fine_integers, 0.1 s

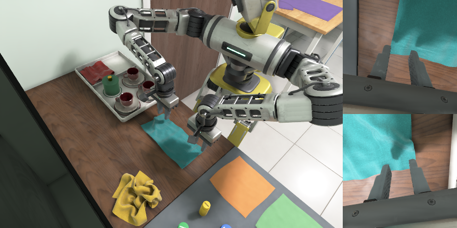R 342 -138 43, 0 1 -100, -14 -99 -1, 31. L 371 60 45, 0 0 -100, -15 -99 0, 31. Base. Camera 813 236 750, -53 -38 -76, -63 78 5
34193,-13798,4299,-31281,2276,-3,3064,37052,5988,4534,31314,-2409,-25,3096,0,0,0

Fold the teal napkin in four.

35482,-11999,5392,-31282,2278,-13,4043,38310,7891,7016,31257,-3040,-2,3096,-18,0,1
